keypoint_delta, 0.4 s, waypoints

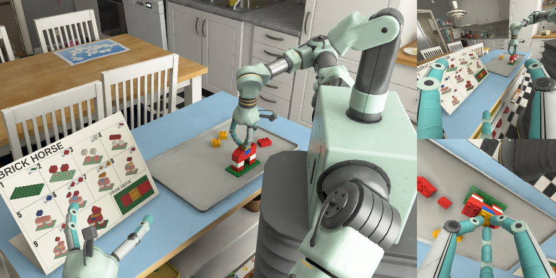R 135 742 1149, 0 100 1, -71 0 -71, 14, tips 0 -14 146, 13 8 147, -13 8 146. L -184 559 541, 7 14 99, 92 -38 -2, 142, tips 0 82 147, 71 -41 147, -71 -41 147. Base. Camera 1676, 1 54 84, 100 -1 0

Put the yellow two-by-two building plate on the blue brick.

R500508500490500490510500510t500509495i487492493m512492493 L500500501 B500500500
